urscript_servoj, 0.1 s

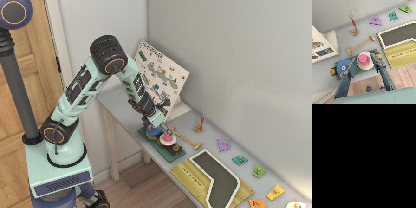R joints 34 30 45 138 54 -20 115, 481 65 136, 49 9 -87, 17 -98 0, 52. Torso joints 382. Base. Camera 23 -921 1176, 29 72 -63, 93 -38 0
servoj([0.5878, 0.5266, 0.7884, 2.4173, 0.9494, -0.3557, 1.9987])
rq_move(159)
set_torso([0.382])
set_base([0.000, 0.000, 0.0000])

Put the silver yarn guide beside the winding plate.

servoj([0.5848, 0.4922, 0.7822, 2.4202, 0.9755, -0.3272, 1.9858])
